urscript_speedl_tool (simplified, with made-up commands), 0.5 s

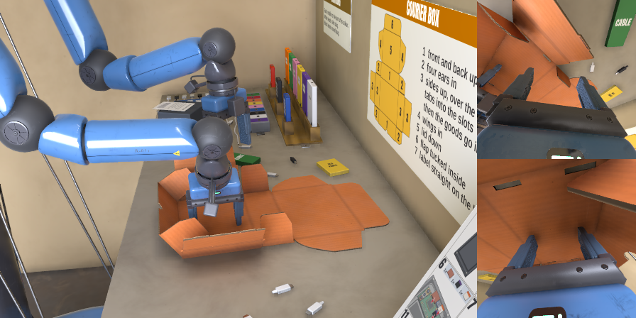R -79 538 934, -5 94 34, -99 0 -16, 80. L -45 437 1087, 6 100 -2, 71 -3 71, 86. Base. Camera 557, -2 40 92, 100 6 0

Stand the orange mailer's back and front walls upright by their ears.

right: speedl(in_tool([0.000, 0.000, 0.000, 0.00, 0.00, 0.00]), a=5)
right: rq_move(37)
left: speedl(in_tool([-0.044, 0.052, 0.106, 0.17, 0.12, 1.14]), a=5)
left: rq_move(1)
set_base([0.000, 0.000, 0.000])
